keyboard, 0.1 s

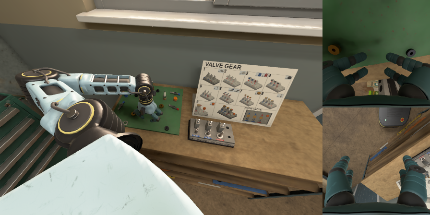R 417 260 -77, 0 100 0, -63 0 78, 112, tips 19 -66 131, 19 66 131, -19 66 131, -19 -66 131. L -64 512 353, 2 100 0, 93 -2 -38, 34, tips 19 25 109, 19 -25 110, -19 -25 110, -19 25 110. Base. Head 51 50. Camera 565, 0 77 64, 100 0 0

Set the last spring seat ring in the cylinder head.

L> a26 f4 s1 e2
